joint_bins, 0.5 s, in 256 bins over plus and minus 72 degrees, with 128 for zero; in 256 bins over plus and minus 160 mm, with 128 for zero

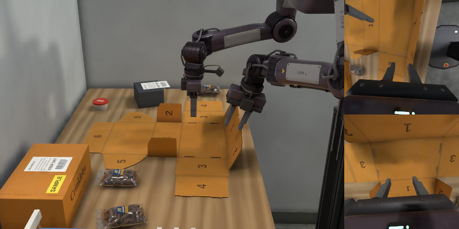R joints 3 7 -15 84 -55 -81 70, 414 -120 886, 1 1 -100, 1 100 1, 60. L joints -3 34 -66 113 14 -68 146, 285 42 911, 32 -9 -94, -95 0 -32, 35. Torso joints 945. Base. Camera 408 1242 1501, 5 -90 -42, -100 -5 -2

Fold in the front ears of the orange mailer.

89 134 144 169 149 140 159 82 134 137 113 133 145 122 122 81 128 128 128 128
